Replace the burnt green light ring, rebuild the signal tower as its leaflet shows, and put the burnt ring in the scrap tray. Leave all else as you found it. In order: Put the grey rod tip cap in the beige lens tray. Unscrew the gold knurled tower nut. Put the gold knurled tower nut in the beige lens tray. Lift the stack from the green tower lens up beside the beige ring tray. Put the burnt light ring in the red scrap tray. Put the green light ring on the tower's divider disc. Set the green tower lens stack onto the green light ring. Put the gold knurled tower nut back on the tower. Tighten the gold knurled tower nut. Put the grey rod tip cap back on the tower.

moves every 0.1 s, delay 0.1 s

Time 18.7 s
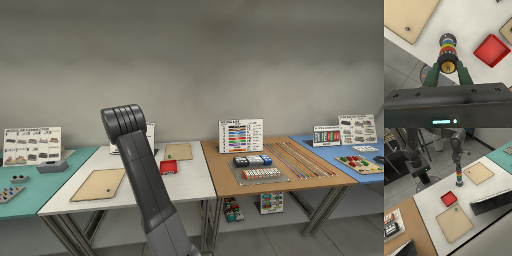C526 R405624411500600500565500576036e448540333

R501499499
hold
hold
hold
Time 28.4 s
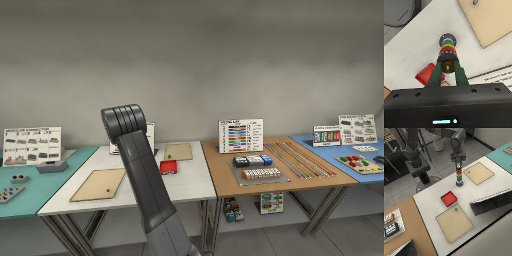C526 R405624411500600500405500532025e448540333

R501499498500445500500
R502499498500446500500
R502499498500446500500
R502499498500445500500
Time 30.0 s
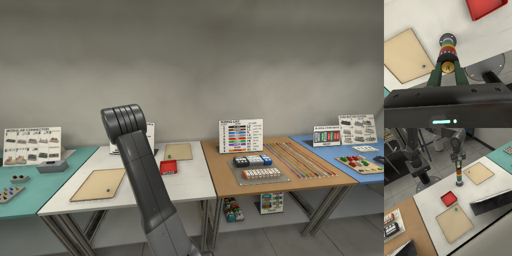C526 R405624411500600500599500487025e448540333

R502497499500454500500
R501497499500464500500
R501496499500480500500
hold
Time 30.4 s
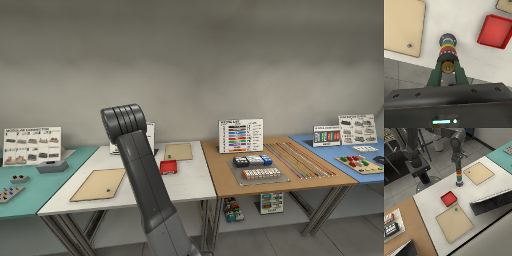C526 R405624411500600500588500547025e448540333

hold
R501497499500500500515
R501497499500500500511
hold
hold
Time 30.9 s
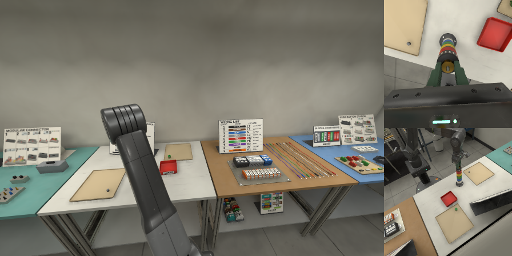C526 R405624411500600500587500549026e448540333

R501499499500502500500
R501500500500514500500
R502500499500529500500
R502501499500542500500
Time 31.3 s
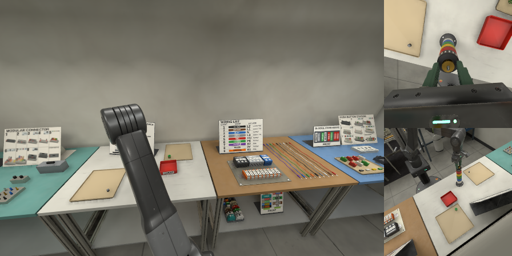C526 R405623411500600500589500545036e448540333

R501500499500550500500
R501500499500554500500
R501500499500555500500
R501500499500554500500
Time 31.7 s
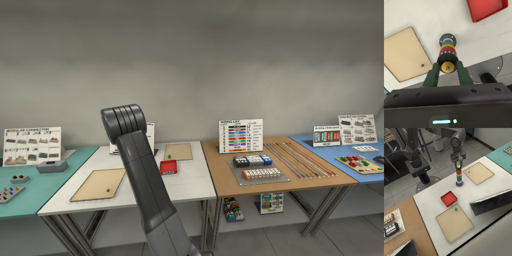C526 R405623411500600500598500481036e448540333

R501499499500554500500
R501499499500555500500
R501499499500555500500
R501499499500555500500
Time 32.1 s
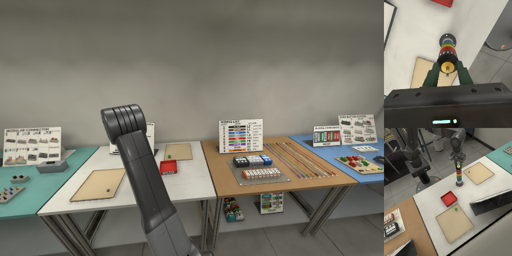C526 R405623411500600500543500410036e448540333

R502499499500555500500
R502499499500554500500
R501499499500554500500
R501499499500555500500
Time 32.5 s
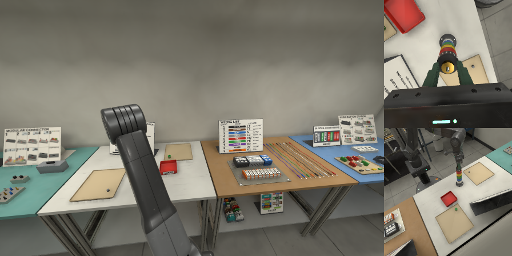C526 R405624411500600500462500408036e448540333

R501499499500555500500
R501499499500555500500
R501499499500555500500
R501499499500555500500
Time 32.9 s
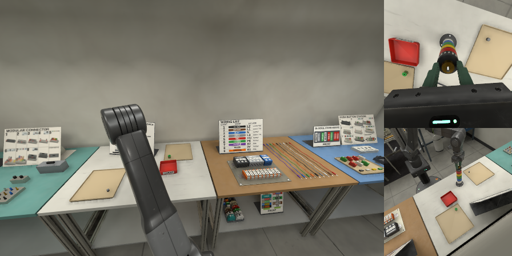C526 R405623411500600500410500457036e448540333

R501499499500554501500
R501499499500554501500
R502499499500555500500
R501499499500555500500
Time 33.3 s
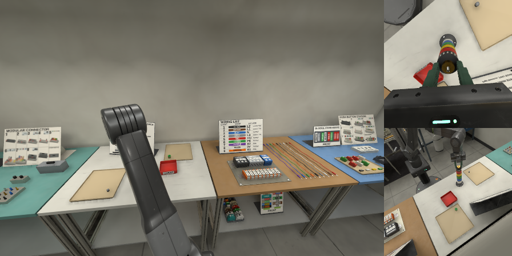C526 R405624411499600500412500547036e448540333

R501499499500555500500
R501499499500555500500
R501499499500554500500
R501499499500554500500
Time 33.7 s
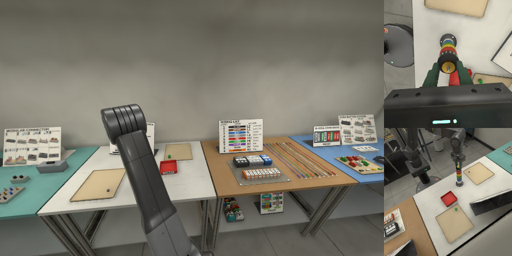C526 R405624411500600500476500597036e448540333

R501499499500553500500
R502499500500546500500
R502499500500536500500
R501499499500520500500
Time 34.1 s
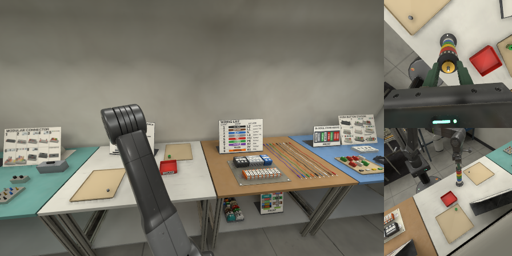C526 R405624411500600500551500586036e448540333

hold
R501499499501501500500
R501499499501500500464
hold
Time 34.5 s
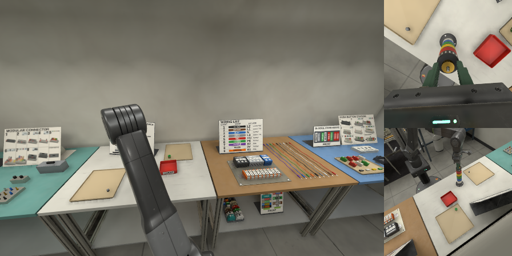C526 R405624411500600500565500576036e448540333

hold
hold
hold
hold
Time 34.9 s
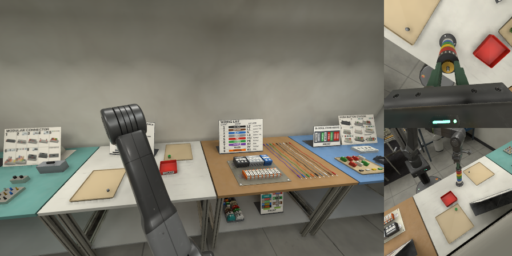C526 R405624411500600500565500576024e448540333

R501499499500498500500
R501499499500486500500
R501499499500471500500
R501499499500458500500
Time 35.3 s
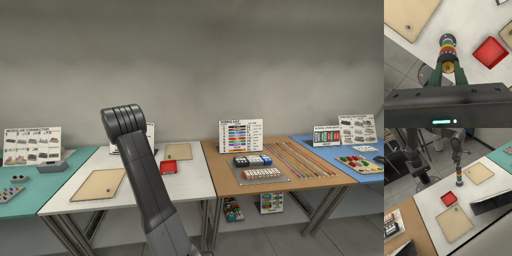C526 R405624411500600500562500578023e448540333

R501499499500450500500
R501499499500446500500
R501499499500445500500
R501499499500445500500
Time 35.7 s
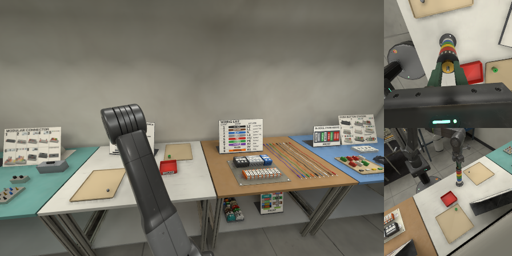C526 R405624411500600500490500600023e448540333

R501499498500446500500
R501499498500446500500
R501499498500445500500
R501499498500445500500
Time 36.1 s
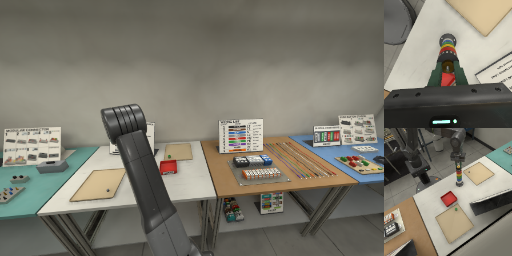C526 R405623411499600500420500560023e448540333

R501499498500445500500
R502499498500445500500
R502499498500445500500
R502499498500445500500
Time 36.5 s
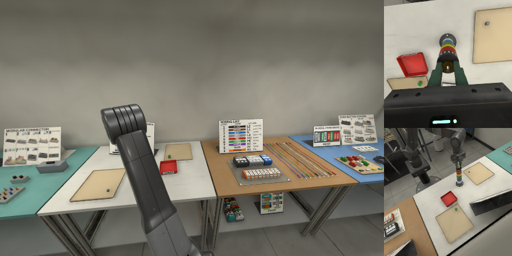C526 R405623411500600500400500491023e448540333

R502499498500445500500
R502499498500445500500
R502499498500446500500
R502499498500446500500
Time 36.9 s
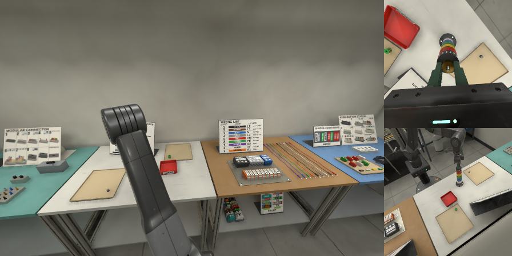C526 R405623411500600500449500414023e448540333

R502499498500445500500
R502499498500445500500
R502499499500445500500
R502499499500445500500
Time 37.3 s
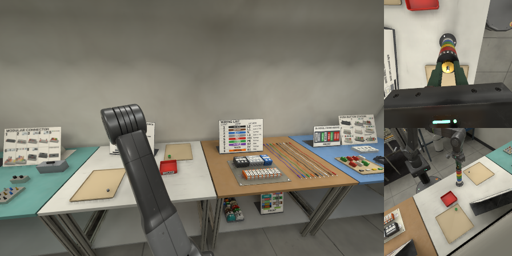C526 R405623411500600500529500404023e448540333

R502499499500445500500
R502499499500445500500
R502498499500445500500
R502498499500446500500
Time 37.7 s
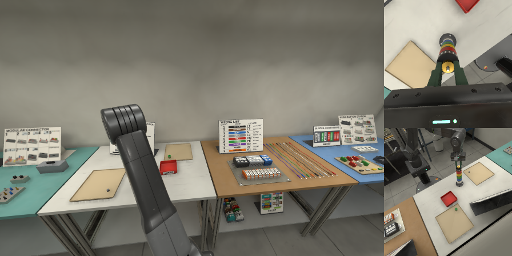C526 R405623411500600500590500457023e448540333

R502497499500447500500
R502497499500454500500
R501497499500464500500
R501497499500480500500
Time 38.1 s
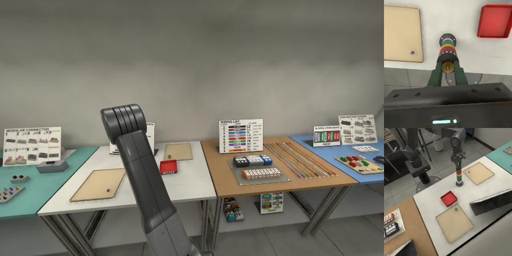C526 R405623411500600500594500533023e448540333

hold
hold
R501497499500500500514
R501497499500500500513
hold
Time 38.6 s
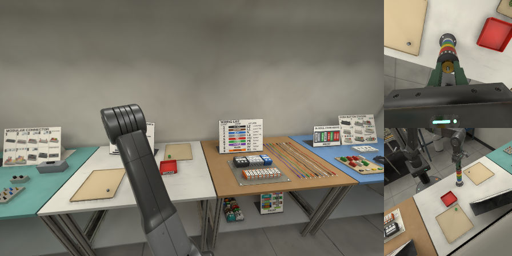C526 R405623411500600500587500549023e448540333

hold
hold
hold
R502499499500502501500
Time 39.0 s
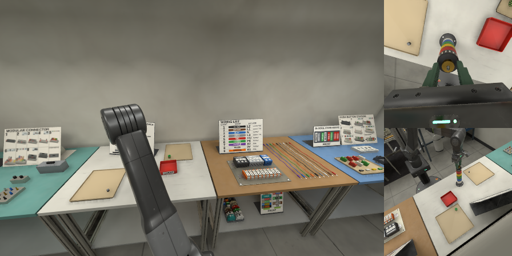C526 R405623411500600500587500549036e448540333

R502499499500514501500
R501500499500528500500
R501501499500541500500
R501500499500551500500
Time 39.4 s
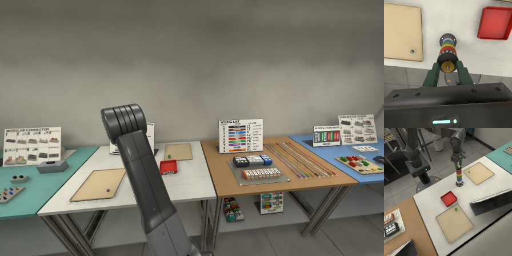C526 R405623411500600500598500521036e448540333

R502499499500554500500
R501500499500555500500
R501500499500555500500
R501499499500555500500
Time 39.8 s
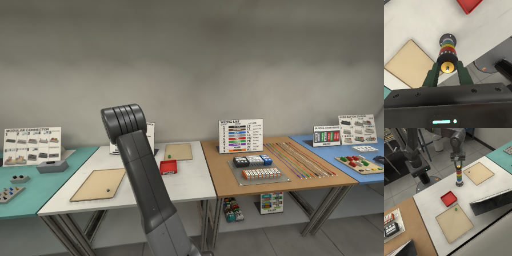C526 R405623411500600500587500452036e448540333

R501499499500555500500
R501499499500554500500
R501499499500554500500
R501499499500555500500
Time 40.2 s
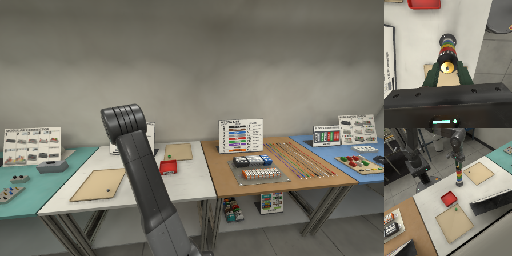C526 R405623411500600500513500401036e448540333

R501499499500555500500
R501499499500555500500
R501499499500555501500
R502499499500554501500
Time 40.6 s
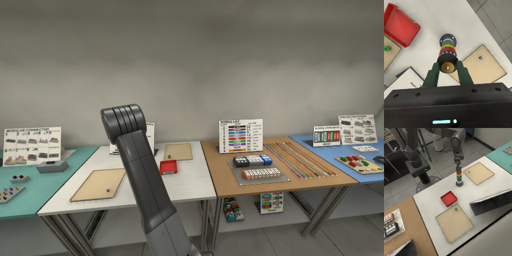C526 R405623411500600500435500424036e448540333

R502499499500554500500
R501499499500555500500
R501499499500555500500
R501499499500555500500
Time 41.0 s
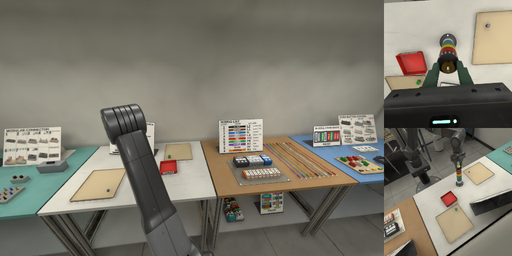C526 R405623411500600500400500497036e448540333

R501499500500555501500
R501499499500554501500
R502499499500554500500
R501499499500555500500
